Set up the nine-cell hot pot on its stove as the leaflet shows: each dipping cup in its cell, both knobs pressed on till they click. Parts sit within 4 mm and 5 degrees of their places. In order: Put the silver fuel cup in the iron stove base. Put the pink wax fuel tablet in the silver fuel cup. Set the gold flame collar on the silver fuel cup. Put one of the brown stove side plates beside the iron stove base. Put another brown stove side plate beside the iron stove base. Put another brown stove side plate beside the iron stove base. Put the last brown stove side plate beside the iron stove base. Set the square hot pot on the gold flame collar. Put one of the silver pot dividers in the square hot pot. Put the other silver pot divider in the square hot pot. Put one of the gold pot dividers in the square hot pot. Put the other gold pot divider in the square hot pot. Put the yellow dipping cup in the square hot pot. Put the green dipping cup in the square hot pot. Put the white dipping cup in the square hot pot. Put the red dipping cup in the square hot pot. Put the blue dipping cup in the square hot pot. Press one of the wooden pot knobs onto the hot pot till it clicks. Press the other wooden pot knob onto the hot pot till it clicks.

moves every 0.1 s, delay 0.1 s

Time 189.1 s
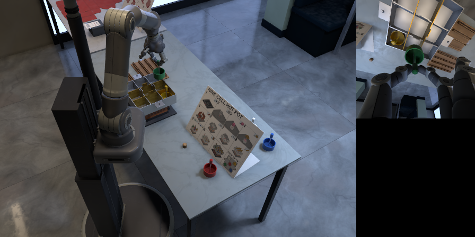C547 R466767613508598516424496565011t500481675i530607671m500514678r470608670e442654517

R438484494500499501500
R437488494
R439494494
R449505496
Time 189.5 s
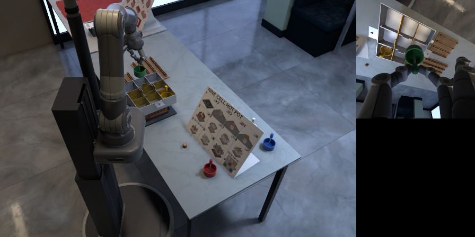C547 R439761610508598516424495564011t500481675i530607671m500514678r470608670e434650510

R461518497
R478534498e493505515
R493542499
R499538500
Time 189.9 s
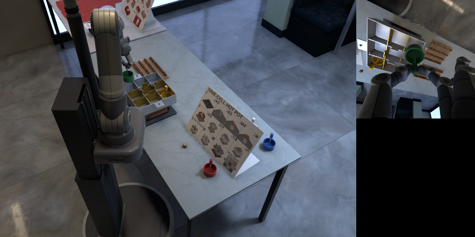C547 R425772609508598516424496564011t500481675i530607671m500514678r470608670e430651513

R501528500
R501514499
R500504499
hold
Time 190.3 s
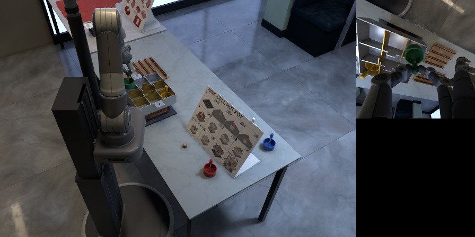C547 R425782609507598516424495564011t500481675i530607671m500514678r470608670e430654519

hold
R502500500500500501500
R503502499
R502508499499500501500
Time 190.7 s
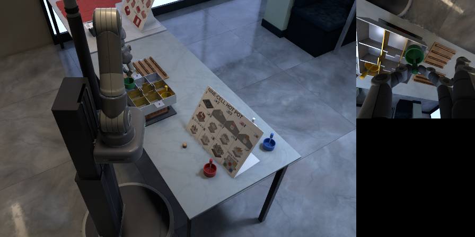C547 R425782609507598516424495564011t500481675i530607671m500514678r470608670e430654519

R500514499
R500518500
R500520500
R500520499
